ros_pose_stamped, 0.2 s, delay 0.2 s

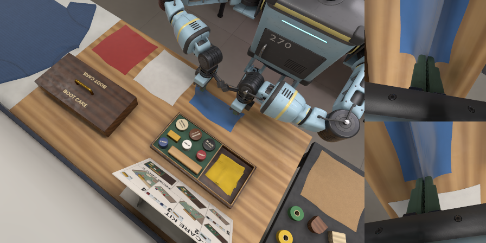R 368 -235 88, -1 0 -100, 100 -6 -1, 2. L 383 -51 89, 0 1 -100, -100 6 0, 2. Base. Camera 926 -31 969, -37 -19 -91, -56 82 6
right_pose: {position: {x: 0.3677, y: -0.2352, z: 0.0882}, orientation: {x: -0.729, y: -0.685, z: 0.001, w: 0.003}}
right_gripper: {position: 0.0021}
left_pose: {position: {x: 0.3829, y: -0.0512, z: 0.0889}, orientation: {x: -0.687, y: 0.727, z: 0.002, w: 0.005}}
left_gripper: {position: 0.0018}
base: {forward: 0.0000, left: 0.0000, turn_left: 0.000}

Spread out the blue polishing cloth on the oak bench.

right_pose: {position: {x: 0.3826, y: -0.2003, z: 0.1245}, orientation: {x: -0.728, y: -0.686, z: 0.000, w: 0.002}}
right_gripper: {position: 0.0050}
left_pose: {position: {x: 0.3969, y: -0.0161, z: 0.1257}, orientation: {x: -0.687, y: 0.727, z: 0.004, w: 0.005}}
left_gripper: {position: 0.0000}
